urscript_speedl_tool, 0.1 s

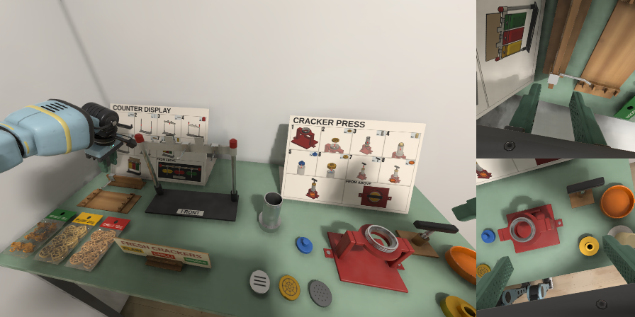R 409 221 153, 5 95 30, 99 0 -17, 110. L -483 395 501, -34 94 7, -14 3 -99, 36. Base. Camera 493, 0 59 81, 100 0 0

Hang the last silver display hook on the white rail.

speedl(in_tool([0.000, 0.000, 0.000, 0.00, 0.00, 0.00]), a=5) # right
rq_move(0) # right
speedl(in_tool([0.003, -0.002, 0.011, 0.00, 0.00, 0.00]), a=5) # left
rq_move(171) # left
set_base([0.000, 0.000, 0.00])
